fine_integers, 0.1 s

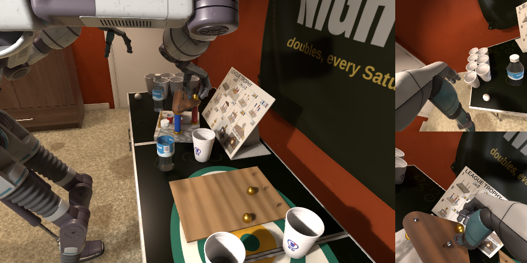R 641 167 182, 2 -1 -100, 99 14 2, 34, tips 21 30 153, 34 84 154, 9 85 154. L 314 581 284, 2 2 -100, -87 -50 -3, 119, tips 21 14 152, 30 -130 154, 6 -130 154. Base. Camera 333 -846 624, 26 81 -52, 96 -28 5
64075,16746,18164,20408,23579,41,3395,2096,3009,15282,3353,8409,15429,901,8479,15392,31430,58094,28447,-26966,15580,-112,11900,2142,1354,15193,2991,-12961,15360,579,-13012,15448,0,0,0

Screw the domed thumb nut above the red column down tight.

63961,16592,18164,14186,27986,241,3312,2075,3059,15281,3352,8351,15432,900,8470,15386,31418,58089,28405,-26972,15580,-88,11900,2142,1353,15193,2992,-12960,15360,579,-13012,15448,-4,4,1
